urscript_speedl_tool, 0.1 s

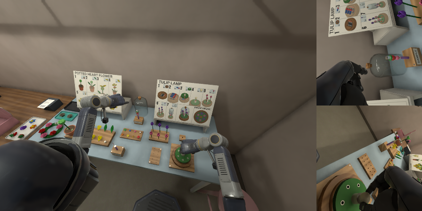R 163 675 264, -5 96 27, -99 -3 -10, 9, tips 17 29 125, 15 62 126, 7 45 63, -10 43 56, -22 42 51. L -269 517 524, -27 77 58, -91 0 -42, 72, tips 15 12 123, 16 -105 124, 6 -44 75, -10 -40 66, -22 -39 60. Base. Camera 1572, 0 71 71, 100 0 0

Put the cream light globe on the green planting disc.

speedl(in_tool([0.009, 0.002, 0.004, 0.03, 0.01, 0.09]), a=5) # right
rq_move(255) # right
set_thumb([-0.013, -0.081, 0.032]) # right
set_index([-0.020, 0.081, 0.031]) # right
set_middle([0.000, 0.000, 0.000]) # right
set_ring([0.000, 0.000, 0.000]) # right
set_little([0.000, 0.000, 0.000]) # right
speedl(in_tool([0.000, 0.000, 0.000, 0.00, 0.00, 0.00]), a=5) # left
rq_move(64) # left
set_thumb([0.000, 0.000, 0.000]) # left
set_index([0.000, 0.000, 0.000]) # left
set_middle([0.000, 0.000, 0.000]) # left
set_ring([0.000, 0.000, 0.000]) # left
set_little([0.000, 0.000, 0.000]) # left
set_base([0.000, 0.000, 0.00])
